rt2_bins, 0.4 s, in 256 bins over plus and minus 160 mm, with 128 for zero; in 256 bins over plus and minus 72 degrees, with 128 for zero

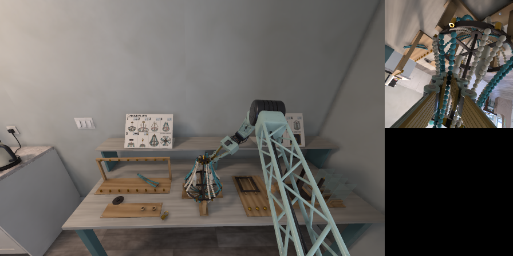R 854 65 258, -36 79 -50, -82 -52 -22, 10. Base. Camera 72 209 907, 91 -1 -42, -1 -100 0

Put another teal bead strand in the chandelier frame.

0 127 128 128 129 128 128 255 128 128 128
